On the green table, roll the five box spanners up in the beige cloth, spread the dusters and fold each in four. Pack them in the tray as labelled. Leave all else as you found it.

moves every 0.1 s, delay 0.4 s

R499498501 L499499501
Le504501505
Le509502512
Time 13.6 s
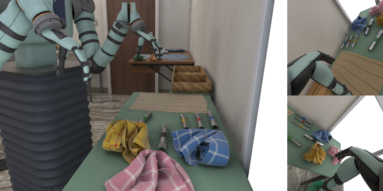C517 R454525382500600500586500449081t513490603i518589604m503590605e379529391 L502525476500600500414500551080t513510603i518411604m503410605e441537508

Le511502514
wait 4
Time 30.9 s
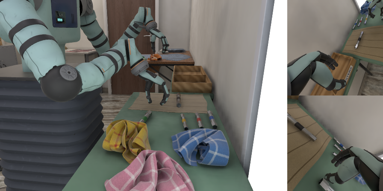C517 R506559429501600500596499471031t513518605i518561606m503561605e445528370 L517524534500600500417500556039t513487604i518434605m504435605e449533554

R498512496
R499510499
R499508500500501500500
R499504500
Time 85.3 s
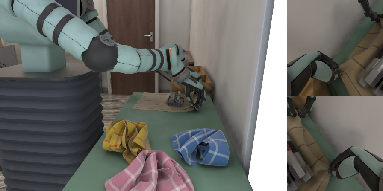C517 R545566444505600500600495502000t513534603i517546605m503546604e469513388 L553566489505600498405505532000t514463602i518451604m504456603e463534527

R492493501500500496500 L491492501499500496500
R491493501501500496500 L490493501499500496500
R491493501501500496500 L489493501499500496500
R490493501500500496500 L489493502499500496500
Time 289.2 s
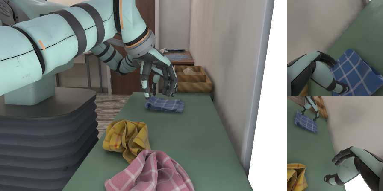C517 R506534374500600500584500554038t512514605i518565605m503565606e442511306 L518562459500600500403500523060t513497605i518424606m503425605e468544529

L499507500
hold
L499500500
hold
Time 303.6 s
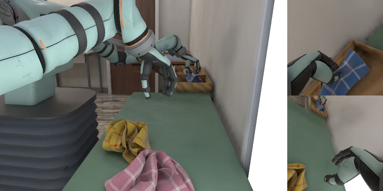C517 R506534374500600500584500554038t512514605i518565605m503565606e442511306 L560556530511599498402511517003t513467603i517451605m503450604e462534543

L491502501501500506500
L492501501501500506500
L497502500501500505500
L502504498501500505500
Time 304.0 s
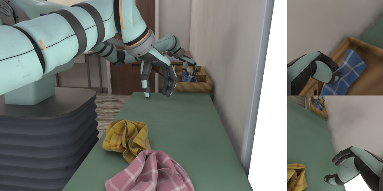C517 R506534374500600500584500554038t512514605i518565605m503565606e442511306 L556558531502600499402502517003t513467603i517451605m503450604e462533544

L504504498501500505500
L504504499501500504500
L504504499501500504500
L503504499501500504500
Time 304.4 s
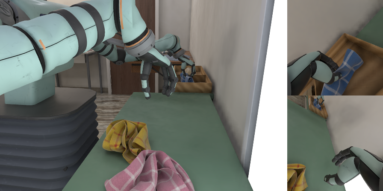C517 R506534374500600500584500554038t512514605i518565605m503565606e442511306 L555560531494600501402494517003t513467603i517451605m503450604e464531544

L502501499
hold
hold
hold
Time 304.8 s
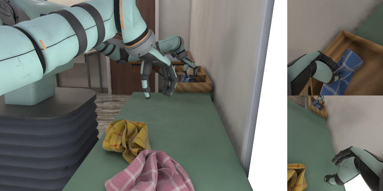C517 R506534374500600500584500554038t512514605i518565605m503565606e442511306 L557562531487599502402487517003t513467603i517451605m503450604e469530542

hold
L501495500500499500500
L503492499500498500500
L504491499500498499500
L505491499500498499500
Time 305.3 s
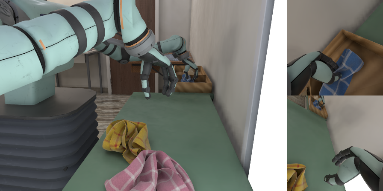C517 R506534374500600500584500554038t512514605i518565605m503565606e442511306 L557563531486599503403486517003t513467603i517451605m503451604e469530542

L506495499
L507499498500499500500
L507500498
L507500498500499500500
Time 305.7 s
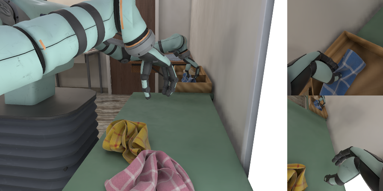C517 R506534374500600500584500554038t512514605i518565605m503565606e442511306 L559560531486599502402486515003t513467603i517451605m503450604e471528541

L507500498
L507501498
L505503499500500498500
L503504499500499497500
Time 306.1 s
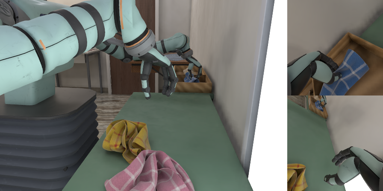C517 R506534374500600500584500554038t512514605i518565605m503565606e442511306 L563560530486599502402486513003t513467603i517451605m503450604e475528538

L503505499500499496500
L503506499500500496500
hold
hold
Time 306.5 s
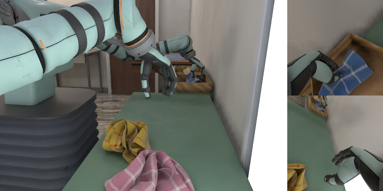C517 R506534374500600500584500554038t512514605i518565605m503565606e442511306 L566562530488599501402488512003t513467603i517451605m503450604e476528537

hold
L496501501499501498500
L493502502499501497500
L491502502500501497500
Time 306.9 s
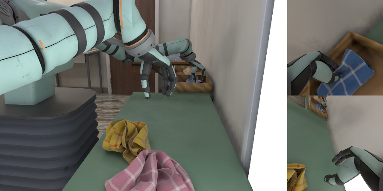C517 R506534374500600500584500554038t512514605i518565605m503565606e442511306 L567564529491600501401491512003t514467603i517451605m503450604e476529536

L491501501500501496500
L492502501499501497500
L492502502499501498500
L491502502
